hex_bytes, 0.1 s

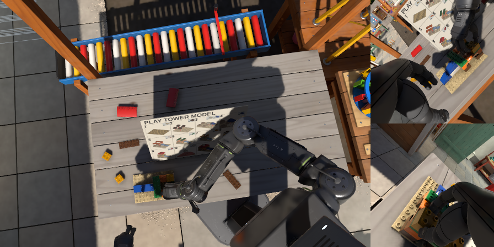R -45 1104 -114, -2 100 1, -99 -1 -13, 25, tips 13 20 105, 16 57 105, 8 57 104, -9 36 47, -18 35 43. L -186 970 -264, 0 100 0, -2 0 -100, 43, tips 13 -11 104, 20 -67 105, 5 -67 105, -8 -34 56, -18 -33 50. Base. Camera 1933, 1 98 17, 100 -1 0

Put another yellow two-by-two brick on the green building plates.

800800800800800800E0980080080080080080080080080080080080080080080080080080080080080078F800800800800800800800800800800800800800800800800800800
